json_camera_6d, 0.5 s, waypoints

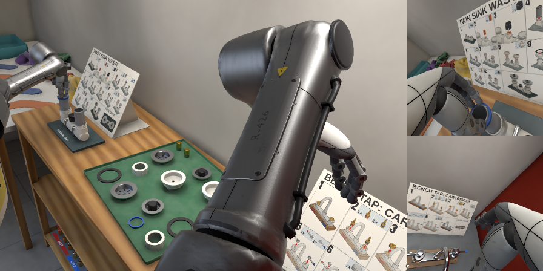R 159 81 569, -5 86 51, 99 -3 14, 104, tips 9 -10 133, 25 112 135, 7 113 135, -11 113 131. L -598 -181 1565, -5 85 52, 8 52 -85, 28, tips 15 -27 135, 26 -69 136, 7 -74 136, -11 -46 61. Base. Camera 843, 5 -86 -51
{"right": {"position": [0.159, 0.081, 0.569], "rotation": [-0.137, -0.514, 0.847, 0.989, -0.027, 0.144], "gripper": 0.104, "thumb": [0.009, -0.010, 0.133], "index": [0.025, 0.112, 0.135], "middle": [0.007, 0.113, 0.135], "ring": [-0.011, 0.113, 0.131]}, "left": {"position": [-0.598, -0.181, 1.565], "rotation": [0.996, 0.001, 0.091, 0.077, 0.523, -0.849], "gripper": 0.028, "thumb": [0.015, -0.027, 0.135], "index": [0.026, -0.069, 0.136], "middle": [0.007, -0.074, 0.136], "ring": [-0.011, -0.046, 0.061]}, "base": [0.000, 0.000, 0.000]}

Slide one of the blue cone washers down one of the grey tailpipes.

{"right": {"position": [0.159, 0.081, 0.569], "rotation": [-0.137, -0.515, 0.846, 0.989, -0.028, 0.144], "gripper": 0.104, "thumb": [0.009, -0.010, 0.133], "index": [0.025, 0.112, 0.135], "middle": [0.007, 0.113, 0.135], "ring": [-0.011, 0.113, 0.131]}, "left": {"position": [-0.598, -0.181, 1.566], "rotation": [0.996, 0.002, 0.090, 0.076, 0.523, -0.849], "gripper": 0.045, "thumb": [0.013, -0.019, 0.134], "index": [0.026, -0.083, 0.135], "middle": [0.007, -0.082, 0.135], "ring": [-0.011, -0.042, 0.070]}, "base": [0.000, 0.000, 0.000]}
